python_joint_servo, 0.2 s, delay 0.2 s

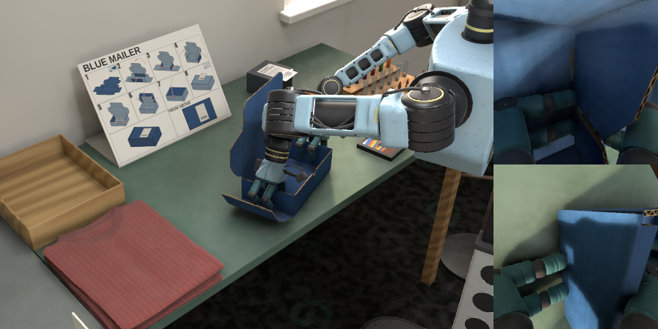R joints 64 46 -102 89 107 -38 -66, 440 -105 808, -1 57 -82, -2 82 57, 16, tips 19 -16 107, 19 16 106, -19 16 107, -19 -16 106. L joints 79 6 -124 70 82 -77 -17, 455 117 796, 0 42 -91, -1 91 42, 0, tips 19 9 108, 19 -7 105, -19 -7 105, -19 10 108. Torso joints 757. Base. Camera -128 1197 1807, 41 -70 -58, -86 -51 0
right.servo_j([1.124, 0.800, -1.783, 1.555, 1.868, -0.669, -1.146])
right.gripper.move(0.016)
right.move_thumb(0.019, -0.016, 0.107)
right.move_index(0.019, 0.016, 0.106)
right.move_middle(-0.019, 0.016, 0.107)
right.move_ring(-0.019, -0.016, 0.106)
left.servo_j([1.380, 0.098, -2.168, 1.227, 1.427, -1.340, -0.303])
left.gripper.move(0.000)
left.move_thumb(0.019, 0.009, 0.108)
left.move_index(0.019, -0.007, 0.105)
left.move_middle(-0.019, -0.007, 0.105)
left.move_ring(-0.019, 0.010, 0.108)
torso.move(0.757)
base.move(0.000, 0.000, 0.000)

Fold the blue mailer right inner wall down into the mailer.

right.servo_j([1.266, 0.718, -1.917, 1.601, 1.616, -0.740, -0.800])
right.gripper.move(0.013)
right.move_thumb(0.019, -0.015, 0.106)
right.move_index(0.019, 0.013, 0.105)
right.move_middle(-0.019, 0.013, 0.106)
left.servo_j([1.358, 0.069, -2.184, 1.181, 1.425, -1.356, -0.313])
left.move_thumb(0.019, 0.007, 0.106)
left.move_index(0.019, -0.006, 0.106)
left.move_middle(-0.019, -0.005, 0.105)
left.move_ring(-0.019, 0.006, 0.106)
torso.move(0.756)
